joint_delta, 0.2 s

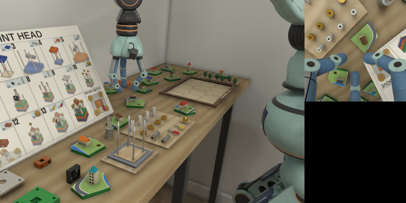R joints -40 37 83 -6 55 27, 424 366 115, -1 -1 -100, 96 28 -2, 31, tips 0 -24 147, 21 12 146, -21 12 147. Torso joints 269. Base. Camera -28 1026 380, 45 -82 -36, -86 -50 7

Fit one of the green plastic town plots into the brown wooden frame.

R490532447500515524499t500500500i500500500m500500499 B500500500
